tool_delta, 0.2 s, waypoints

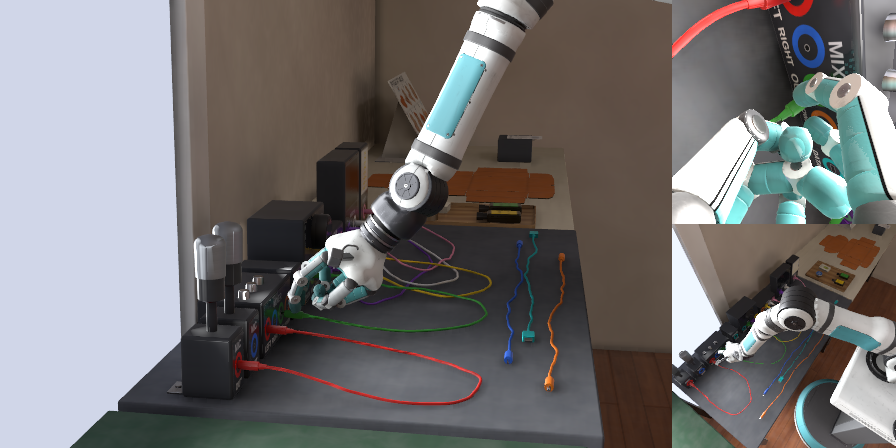R -40 473 1542, -64 76 10, -8 -20 98, 26, tips 0 16 121, 25 -9 147, 15 21 147, 16 -12 100, 23 8 77. Base. Camera 519, 0 21 98, 100 0 0

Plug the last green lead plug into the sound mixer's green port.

R492511470496504502508t500511479i500500500m500500500r496495494l498499516
